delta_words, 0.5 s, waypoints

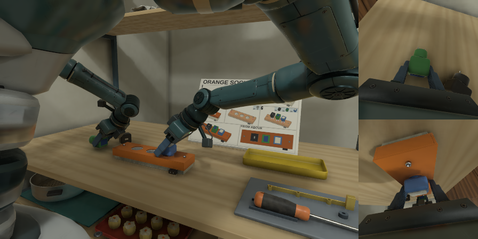R -46 227 647, -59 75 29, -45 0 -90, 58. L -297 250 794, -64 70 32, 45 0 89, 45. Base. Camera 281, 0 20 98, 100 -1 0

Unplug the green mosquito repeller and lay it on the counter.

R right 2 down 9 near 1 tipnear 1 tipright 1 open 1 L right 1 down 7 near 1 tipaway 0 open 21 B500500500
